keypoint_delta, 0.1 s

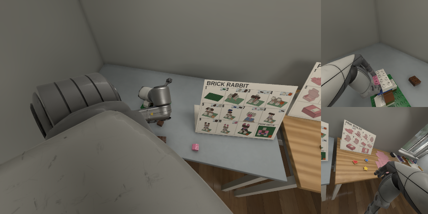R 657 412 -77, 0 100 0, 83 0 56, 104, tips 9 -10 133, 25 112 135, 7 113 135, -11 113 131. L -53 656 530, 18 91 38, 90 0 -44, 14, tips 15 -31 134, 16 -74 135, 7 -49 68, -11 -47 60. Base. Head 55 55. Camera 766, 0 82 57, 100 0 0

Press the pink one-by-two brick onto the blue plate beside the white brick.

R500500500 L500501501504501497496501501t500502500i500498500m500501500r500501500 B500500500
